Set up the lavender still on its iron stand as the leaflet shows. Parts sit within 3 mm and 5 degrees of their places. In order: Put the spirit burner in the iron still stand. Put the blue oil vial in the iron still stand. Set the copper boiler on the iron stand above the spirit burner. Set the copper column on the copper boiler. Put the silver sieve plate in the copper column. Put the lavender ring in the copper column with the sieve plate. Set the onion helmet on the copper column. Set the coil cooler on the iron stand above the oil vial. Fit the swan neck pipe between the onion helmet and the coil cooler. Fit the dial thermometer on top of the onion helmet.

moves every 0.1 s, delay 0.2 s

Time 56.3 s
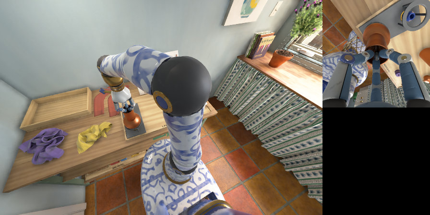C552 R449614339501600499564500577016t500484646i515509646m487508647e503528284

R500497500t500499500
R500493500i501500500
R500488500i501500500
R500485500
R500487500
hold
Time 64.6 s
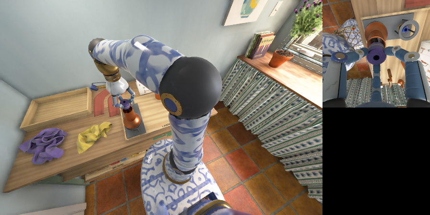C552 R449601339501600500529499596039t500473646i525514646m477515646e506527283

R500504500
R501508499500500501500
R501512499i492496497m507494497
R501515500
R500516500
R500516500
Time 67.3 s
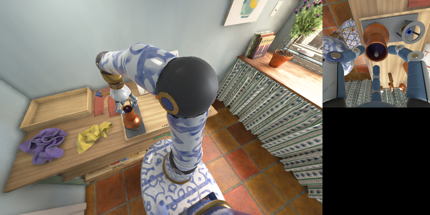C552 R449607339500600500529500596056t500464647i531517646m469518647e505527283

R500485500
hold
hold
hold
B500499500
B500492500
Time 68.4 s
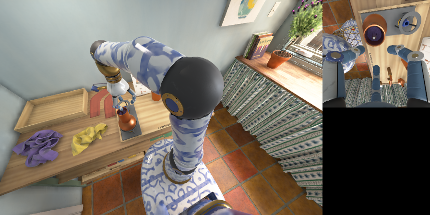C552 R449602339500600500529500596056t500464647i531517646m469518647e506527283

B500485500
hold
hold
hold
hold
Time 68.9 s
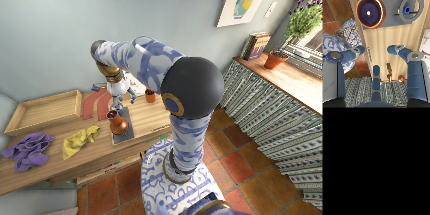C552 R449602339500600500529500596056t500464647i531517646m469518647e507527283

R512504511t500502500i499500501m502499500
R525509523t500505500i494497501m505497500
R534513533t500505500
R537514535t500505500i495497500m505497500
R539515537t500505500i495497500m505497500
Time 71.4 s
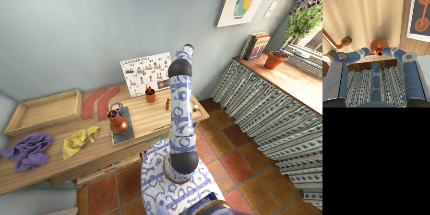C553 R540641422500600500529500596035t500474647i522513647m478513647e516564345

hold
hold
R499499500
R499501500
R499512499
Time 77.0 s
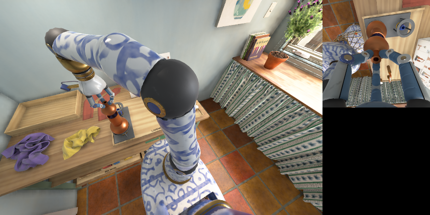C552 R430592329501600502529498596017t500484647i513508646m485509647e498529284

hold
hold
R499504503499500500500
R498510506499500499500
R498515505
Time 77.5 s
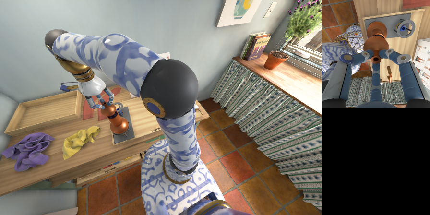C552 R430594330501600501529499596017t500484647i513508646m485509647e497529284

R500517501
R501516500
R500513500
R500508500
hold
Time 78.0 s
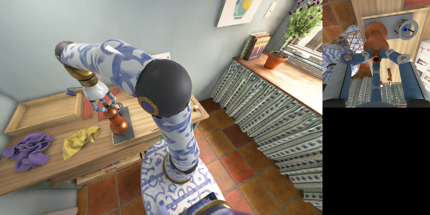C553 R430602331502600500529499596017t500484647i513508646m485509647e496530285

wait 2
R500500500t499510496i489493494m513490492
Rt500503499i496498498m505497498
Rt500499500i501500500m499500500
Ri501501500m499501500
Rt500499500i501501500m499501500
Rt500498500i502501500m498501500
Rt500494500i505503500m495502500
Rt500492499i507504500m494503499
Rm496502499
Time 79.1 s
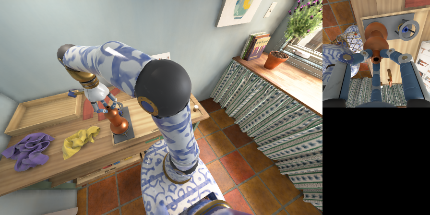C552 R430602331501600501529499596023t500481647i516510647m482511647e496530285

hold
R500498500
R501487502
R504477506
R512479520
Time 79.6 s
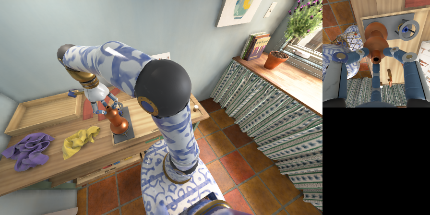C552 R430601331501600501529499596036t500474646i522513647m477513646e496529285

R520489534
R524500541
R525509542
R526514543e493504511
R526517543
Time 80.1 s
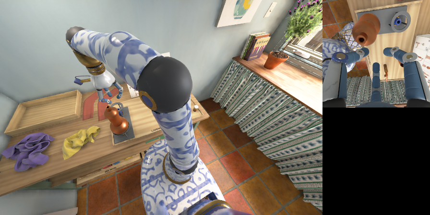C552 R439595345501600500529499596036t500474646i522513647m477513646e496530289

R525518542501500500500
R525519542
R524520540
R524521540
R524522540
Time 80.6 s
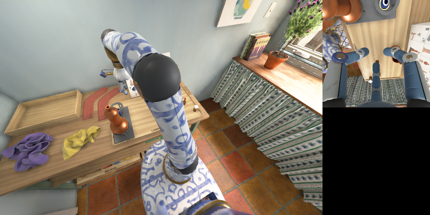C552 R454606370501600500529500596036t500474646i522513647m477513646e492534299

R524523540501500501500
R524524540
R524524539
R522524537
R520523533
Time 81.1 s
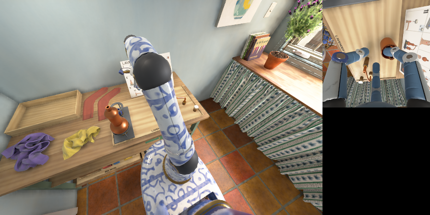C552 R467618391501600500529500596036t500474646i522513647m477513646e489541314

R516521526
R512517519
R506509510
hold
hold
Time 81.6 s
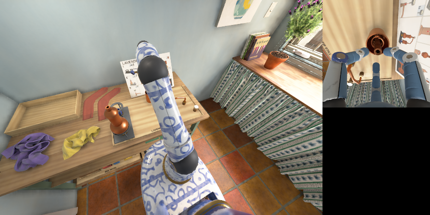C553 R474628403501600500529499596036t500474646i522513647m477513646e489549325

hold
R500510499
R500520499
R500522500
R500518500
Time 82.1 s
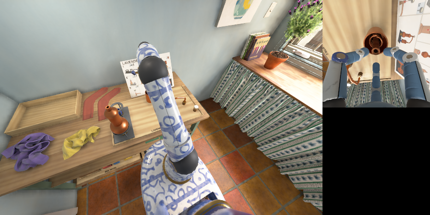C552 R474631403501600501529499596036t500474646i522513647m477513646e488549325

R500511499
hold
hold
hold
Rt500504500i496497500m504498500
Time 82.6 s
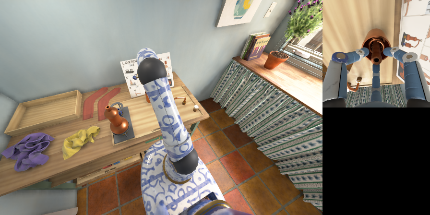C552 R474637403501600501529499596036t500474646i522513647m477513646e488550326

hold
Rt500504500i496497500m504498500
Rt500504500i495497500m504498500
Rt500504500i495497500m504498500
Rt500504500i495497500m504498500
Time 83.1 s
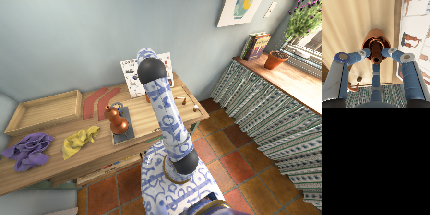C552 R474637403501600501529499596026t500479646i518510647m482511646e488550326

Rt500504500i495497500m504498500
Rt500504500i499500499m499500500
Rt500502500i500500499m499500500
Rt500506497i489494494m510494495
Rt500512493i479488488m520489489
Rt500517490i474485483m525486484
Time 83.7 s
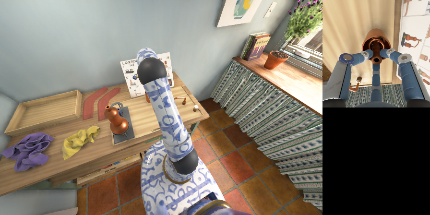C552 R474637403501600501529499596017t500484646i514508646m485509646e488550326

R498492499t500515492i478487486m521489487
R495479497t500511494i483490490m517492490
R486469491t500512494i482489489m519491490
R475465483
R465467477t500515493i480488487m521490488
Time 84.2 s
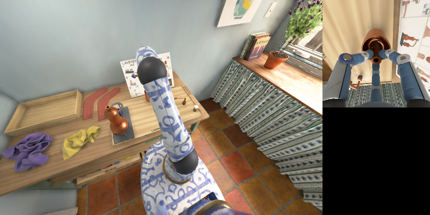C553 R471630401501600501529499596016t500484646i513507646m485508646e487548323

R462471474t500516491i477487485m523489486
R460474473t500517491i476486484m524489485
R459476473
R458478472i477486484
R458480472
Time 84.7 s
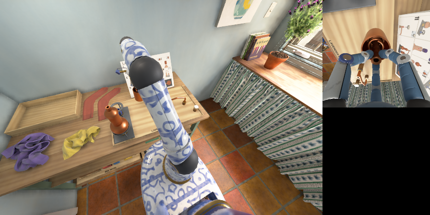C553 R451615388501600501529498596015t500485646i513507646m485508646e483543313

R457482472
R456483471
R458487471
R459492472
R466500477
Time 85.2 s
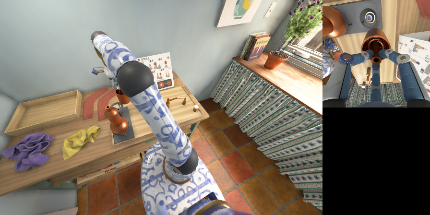C552 R426606372501600501529498596015t500485646i513507646m485508646e476544307

R477510485
R489512492
R496507497
hold
hold
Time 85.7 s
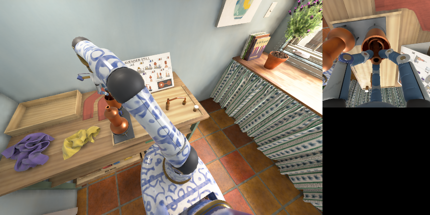C553 R417610366501600501529499596015t500485646i513507646m485508646e472546305

hold
hold
R501503500
R501507499501500499500
R500510499
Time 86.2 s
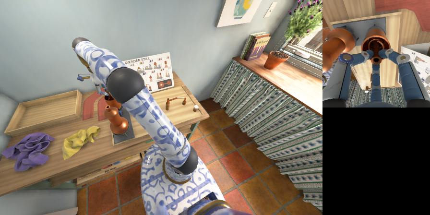C552 R417610366501600501529499596015t500485646i513507646m485508646e472546305

R500509499
R500505500i477486485m525489485
hold
R500499500
hold
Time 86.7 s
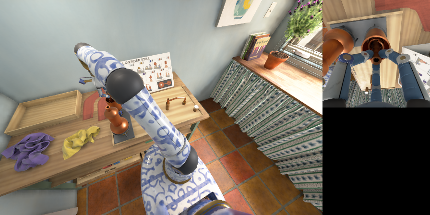C552 R417614366501600502529498596015t500485646i514507647m486508646e471546305

R501500500t500513493i482489489m518491489
Rt500505498i493496497m507497497
Rt500499500i500501500m499500500
Rt500499500i501501500m499501500
Rt500498500i501501500m499501500
Rt500498500i502501500m499501500
Rt500494500i506503500m496503500
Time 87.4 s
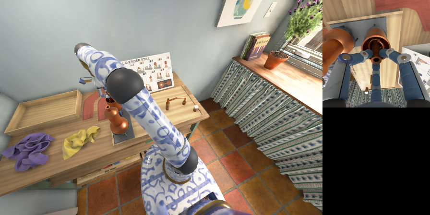C552 R417614366501600502529498596021t500482646i516508647m483510647e471546305

Rt500494500i506504499m495503499
Rm496502500
hold
R500497500i501501500
R502486500
R508475501500499500500
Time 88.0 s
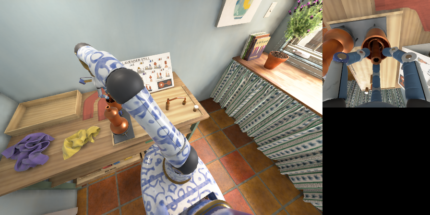C552 R417614366501600502529498596033t500476646i522512646m479512647e471546305

R525476504500491500500
R541485507500481500500
R552494508500474500500
R554502508500472499500
R553508508500471499500
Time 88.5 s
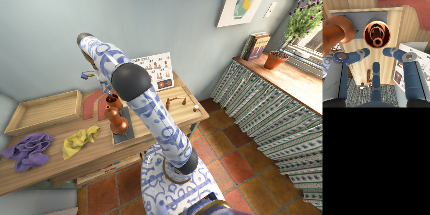C552 R430605368501600503511497599033t500476646i522512646m479512647e482539303

R552511508499471499500
R553512508499471499500
R552514508500472499500
R553515508500472499500
R552516508500472498500
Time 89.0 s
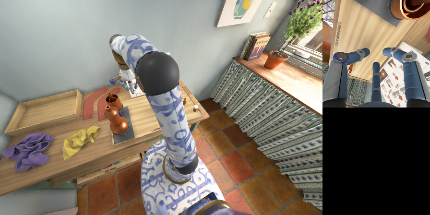C552 R461611372500600502455498589033t500476646i522512646m479512647e497533300

R551518509500472498500
R551519509500472499500
R550520508500473499500
R550521507500473499500e507501506
R547522507500474499500
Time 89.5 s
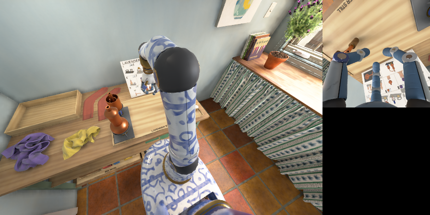C552 R486620376500600502420499560033t500476646i522512646m479512647e505531300

R543522507500477499500
R534521506500485499500
R523518504500492499500
R511510501
R504503500
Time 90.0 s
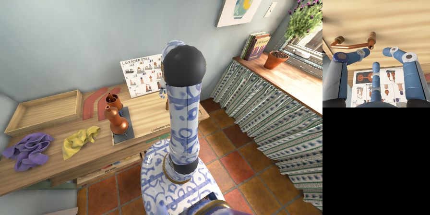C553 R508632379501600501403500525033t500476646i522512646m479512647e508533306

hold
hold
R499509500499500501500i499500500m502499499
R498519499t500505498i493496497m508495496
R499522499t500501500i499499500m502499499
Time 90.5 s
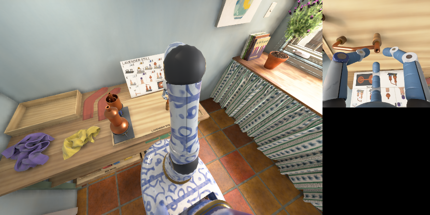C552 R509633379501600501403500525033t500476646i521512646m479512647e508533307

R499517499t500505498i493496497m507496497
R500509500t500499501i502501501m497502502
R500503500t500501500i497499499m502499500
Rt500506498i492495497m508496497
Rt500499501i503502502m497502501
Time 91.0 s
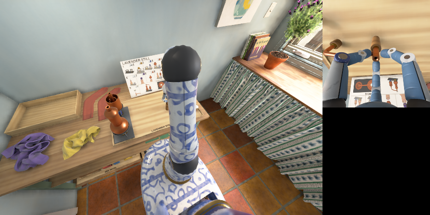C553 R509642379500600500403500525024t500479645i517510645m484509645e507535310

R500500500t500499502i503502503m498501503
Rt500500502i501501503m499501503
Rt500503501
Rt500505500i496497500m505497500
Rt500505500i495497500m505497500
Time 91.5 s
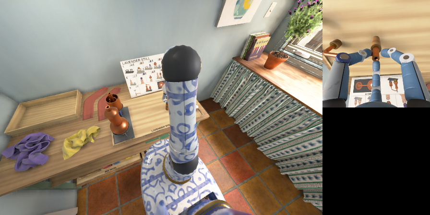C552 R509642379500600501403500525022t500480647i517510647m484509647e507535310

Rt500505500i495497500
Rt500501500i495497500
Rt500504498i495497497m505497497
Rt500509495i489493492m512492492
Rt500515492i483490488m519489488
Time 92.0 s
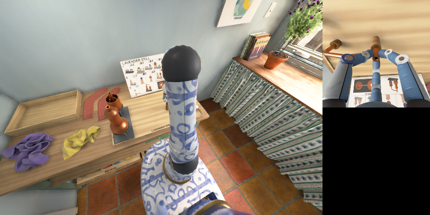C552 R509642379500600501403500525013t500485647i512507648m488507647e507535310

R500500500500500499500t500516492i482490488m519489487
R499500500502500494500t500515492i483490489
R498499499505500488500
R497497499506500487500
R498494499504500489500t500513493i486491491m517490489
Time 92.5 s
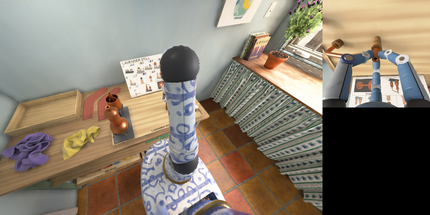C553 R509642379509600504404508525010t500486646i510507646m489507646e504535309

R500486500502500493500t500512494i488492493m515491491
R498476499501499497500
R489467493500496500500m515490491
R479463486500492500500t500514493i486492492m516489490
R469463480500486500500t500516492i485491491m518488488
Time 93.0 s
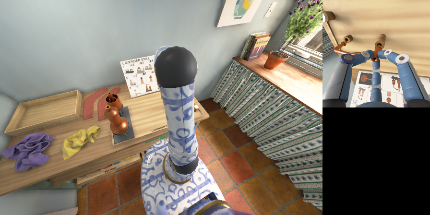C553 R505630377518598508404516522010t500485647i510506645m489506646e504532302

R465466477500481499500
R462468475500478500500
R462470474500477500500
R461471474499477500500
R461471475499477500500
